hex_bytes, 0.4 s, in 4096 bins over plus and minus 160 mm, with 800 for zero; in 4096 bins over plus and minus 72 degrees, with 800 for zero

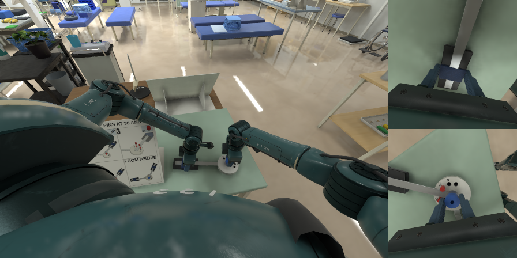R 160 595 333, 0 100 0, -4 0 -100, 33. L -33 627 338, -16 99 1, -2 0 -100, 57. Base. Head 31 49. Camera 647, 0 75 66, 100 0 0

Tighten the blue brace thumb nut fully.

7F57FE8007FE801D4ECAB7F7807800800800800906800800800800800
